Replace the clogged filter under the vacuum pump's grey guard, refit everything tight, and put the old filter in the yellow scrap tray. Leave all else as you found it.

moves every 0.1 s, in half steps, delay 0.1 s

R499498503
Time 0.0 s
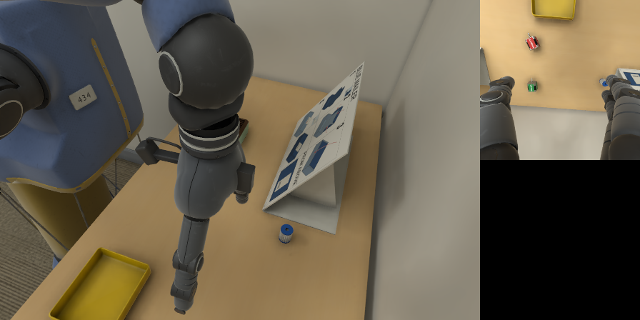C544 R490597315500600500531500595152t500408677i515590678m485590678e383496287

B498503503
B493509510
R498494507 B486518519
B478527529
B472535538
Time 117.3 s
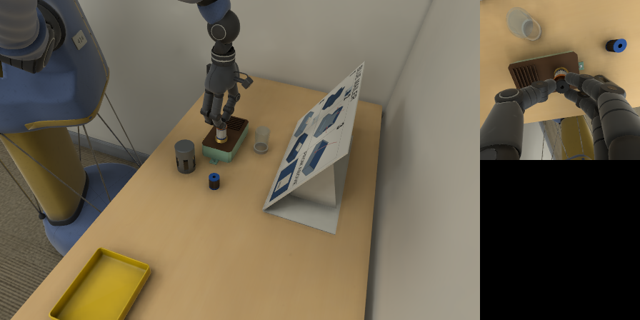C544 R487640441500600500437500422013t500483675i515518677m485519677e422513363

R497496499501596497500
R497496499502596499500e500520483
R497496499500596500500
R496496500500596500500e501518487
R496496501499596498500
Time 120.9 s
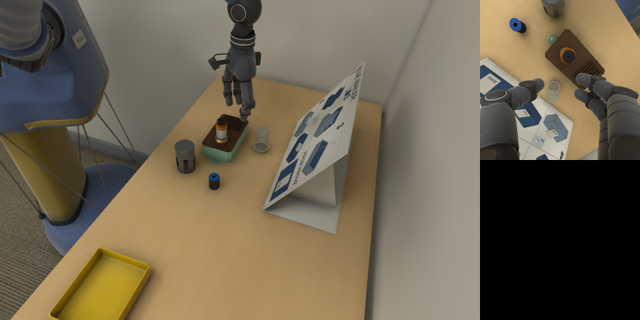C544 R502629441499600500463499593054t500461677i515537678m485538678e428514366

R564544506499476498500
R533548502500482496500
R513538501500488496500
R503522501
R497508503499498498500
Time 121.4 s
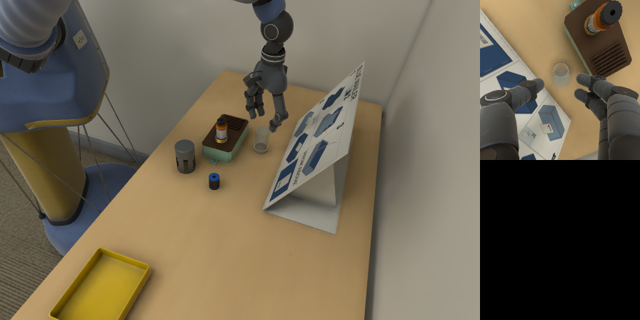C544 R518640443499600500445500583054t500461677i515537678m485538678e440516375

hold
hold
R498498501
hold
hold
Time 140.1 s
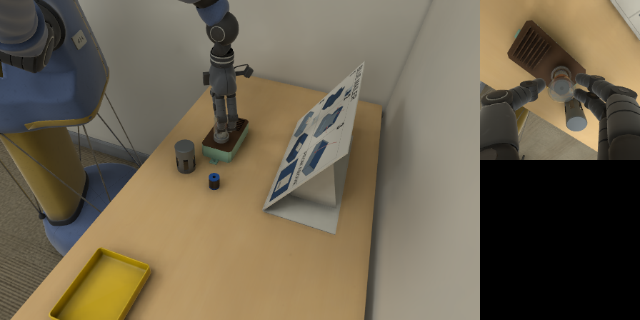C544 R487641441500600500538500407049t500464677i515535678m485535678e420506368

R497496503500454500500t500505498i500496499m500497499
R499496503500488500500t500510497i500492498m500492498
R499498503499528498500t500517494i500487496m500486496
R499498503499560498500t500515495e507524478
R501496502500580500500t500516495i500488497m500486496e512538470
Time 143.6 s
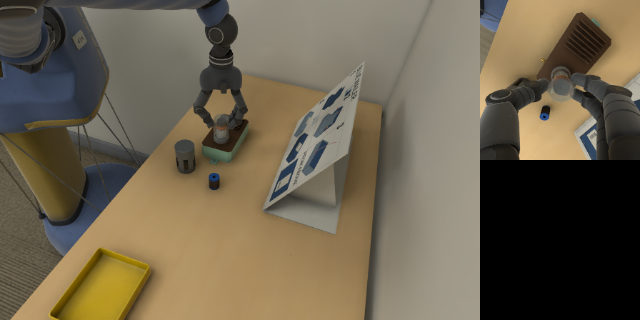C544 R486641440500600500599500514036t500470676i515529678m485529678e425524356

Rt500498500i500501500m500501500
R496498501500502500500t500498500i500503500m500502500
R496498501t500497500i500504500m500503500
Rt500496500i500505500m500504500
Ri500504500m500505500
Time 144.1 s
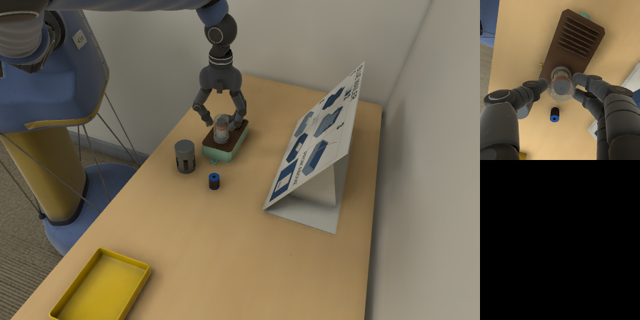C544 R486641440500600500600500499043t500467676i515532678m485532678e425525355

R499496503500496500500t500497500m500503500
R498496501500474500500m500501500
R498498501500446500500
R498498501500424500500
R500496500500410500500e497500497
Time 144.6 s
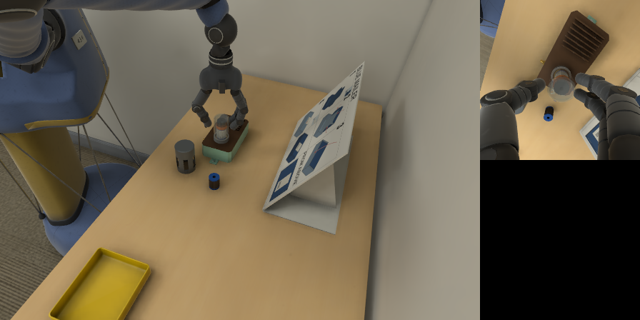C544 R486641440500600500598500519051t500463676i515536678m485536678e425524355

R500496500500404500500
R500498500500404500500
R500496500500404500500e498498501
R500496500499404498500
R501496502499402498500
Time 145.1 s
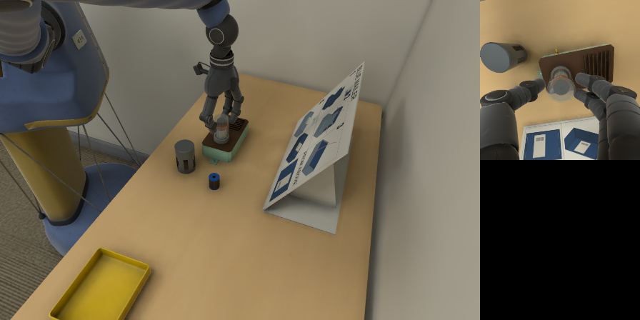C544 R486641440500600500548500588051t500463676i515536678m485536678e424522357

R499496503500402500500e501496502
R499498503500404500500
R501498502500404500500
R501498502500402500500
R499496503499404498500e495482515
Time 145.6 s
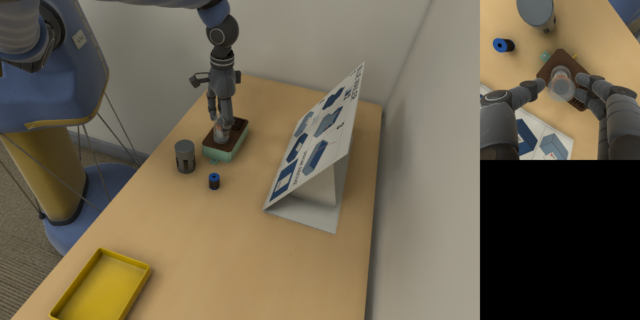C544 R487641440500600500461499592051t500463676i515536678m485536678e423519358

R499496503499404498500
R500494504500404500500
R500496504500402500500e500494504
R499498503500402500500
R499498503500404500500
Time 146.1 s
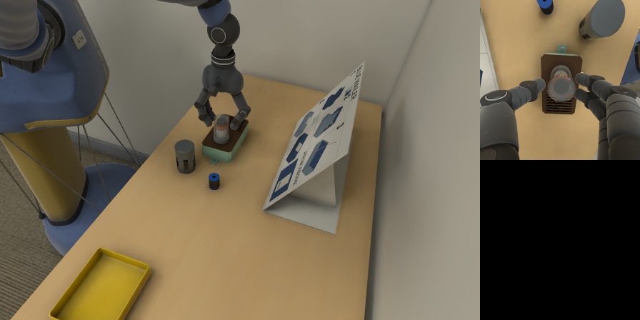C544 R487641441500600500403500526051t500463676i515536678m485536678e422514362

R497496503500404500500e498494505
R498496505499402498500
R497498503499402498500
R497496503500402500500e499494503
R495496504500404500500
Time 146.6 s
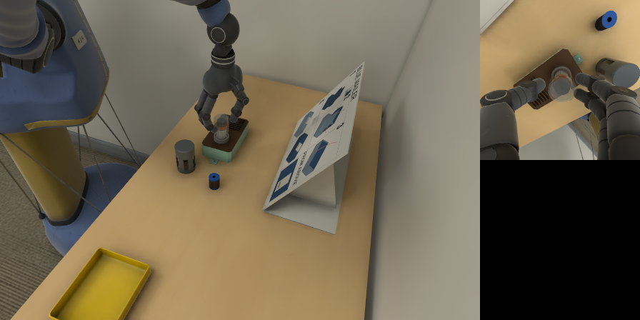C544 R487641441500600500420500440051t500463676i515536678m485536678e422510365

R495498504500404500500
R494498502500404500500
R496496501500404500500e497494503
R496496501500404500500
R496498501500406500500t500507501i500492500m500492500
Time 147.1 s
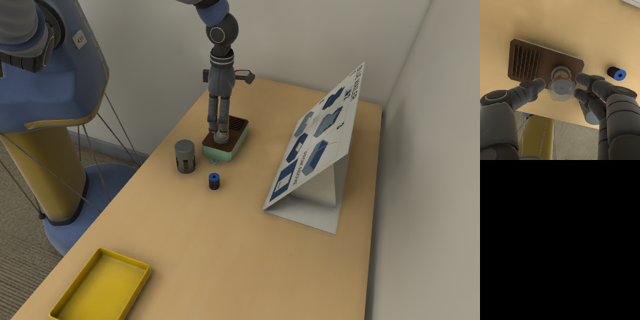C544 R487641441500600500498500400051t500463676i515536678m485536678e421507367

R496498501500416500500t500511501i500488500m500488500
R496496501500438500500t500501500i500499500m500499500e497500499
R498496501500468500500t500504498i500497498m500496498
R499496503500504500500t500511496i500491497m500491497
R499496503500540500500t500516494i500487496m500487496
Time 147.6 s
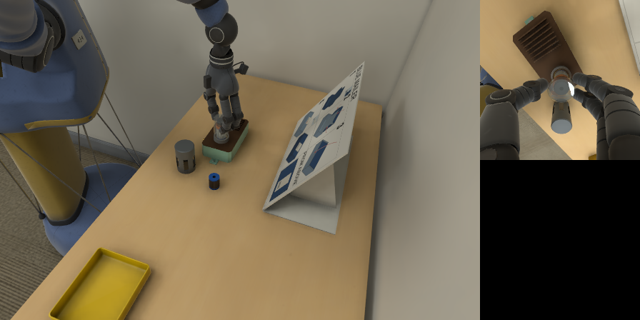C544 R486641441500600500558500419040t500468676i515531678m485531678e420505368

R499496503500570500500t500515495
R499496503499588498500t500516495i500487497m500486496e510534475
R501496502499594498500
R501496502500596500500
R501496502500598500500e508520486
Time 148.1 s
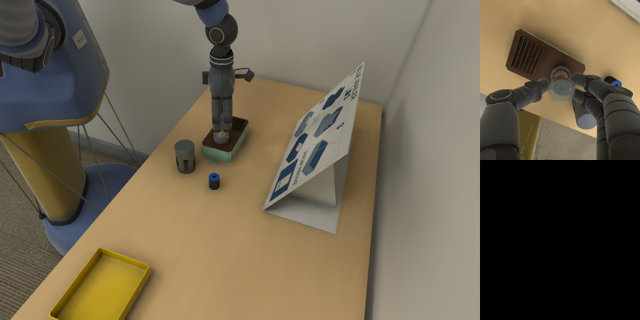C544 R487642441500600500499500400036t500471676i515529677m485529677e421509365

R501496502500598500500
R501496502500598500500
R499496503500598500500
R498496501500598500500e502520484
R500496500500596500500
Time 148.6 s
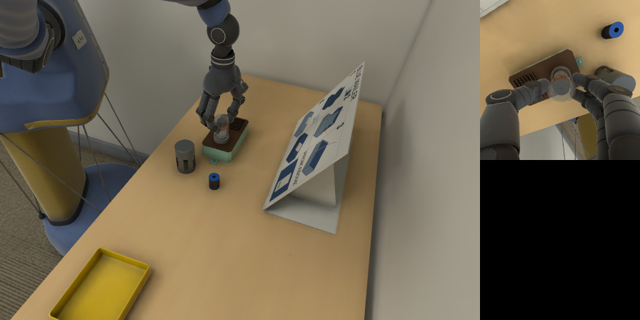C544 R487642441500600500420500440036t500471676i515529678m485529677e422512363

R498496501500596500500
R498496501499596498500e503518486
R498496501499598498500
R498496501500598500500
R498496501500598500500e502518489
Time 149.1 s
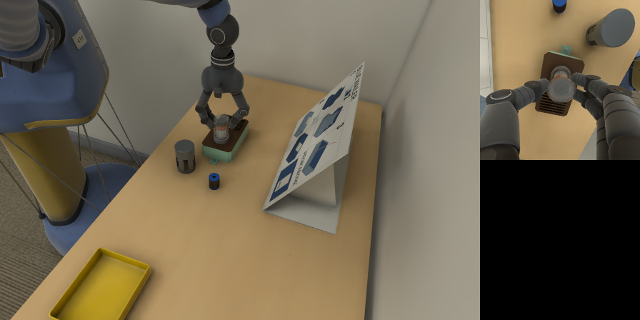C544 R487642440500600500403500525036t500471676i515529678m485529677e423516360

R496496501500598500500
R496496500500598500500
R496496501500596500500e502516489
R496496501499598498500
R496496501499598498500
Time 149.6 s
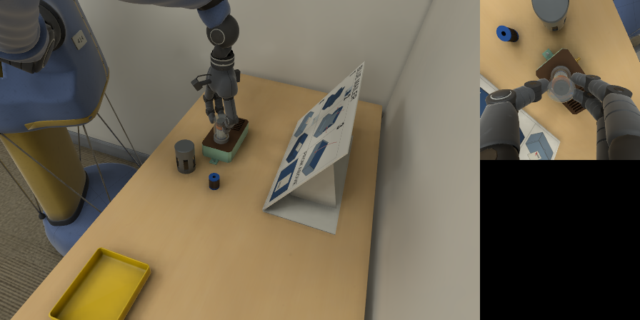C544 R487642440500600500460500592036t500470676i515529678m485529677e423519358

R494496502500598500500e502518489
R494496502500598500500
R494496502500598500500
R495496504500598500500e505516490
R495496504500592500500
